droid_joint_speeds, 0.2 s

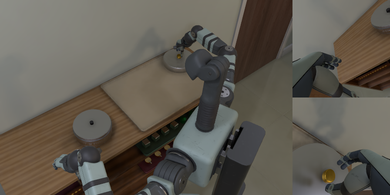R joints 95 80 85 63 57 15 -68, 474 -662 83, 0 0 -100, 72 -69 0, 46, tips 13 10 105, 20 69 106, 5 69 106, -8 34 55. L joints 164 76 47 123 79 -5 -49, 422 349 241, -1 0 -100, -100 6 1, 81, tips 13 10 103, 18 -89 104, 3 -89 105, -11 -90 102. Torso joints 730. Base. Camera -144 723 1310, 36 -58 -73, -85 -53 0

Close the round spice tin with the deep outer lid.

[-0.01, 0.00, -0.01, -0.01, -0.01, -0.01, 0.00, 0.44, 0.000, 0.006, 0.000, 0.000, -0.005, 0.000, 0.000, -0.005, 0.000, 0.000, 0.000, 0.000, -0.01, -0.01, 0.00, 0.00, -0.01, 0.00, 0.00, 0.00, 0.000, 0.000, 0.000, 0.000, 0.000, 0.000, 0.000, 0.000, 0.000, 0.000, 0.000, 0.000, 0.000, 0.000, 0.000, 0.00]
